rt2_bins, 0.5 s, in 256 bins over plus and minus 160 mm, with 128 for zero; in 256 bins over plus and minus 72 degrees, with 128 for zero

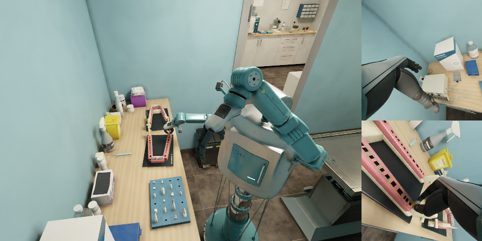R 48 -689 96, -27 -21 -94, 61 -79 0, 3, tips 15 34 124, 16 59 126, 6 44 68. L 485 -5 693, 8 0 -100, -100 0 -8, 96, tips 15 12 123, 21 -106 124, 4 -106 125. Base. Camera 873 234 1108, -59 -56 -58, -69 73 -1

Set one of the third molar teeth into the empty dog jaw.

0 128 128 120 127 128 129 254 128 128 128 128 128 128 128 128 128 128 128 128 128 128 128 0 128 128 128 128 128 128 128 128 128 128 128 128
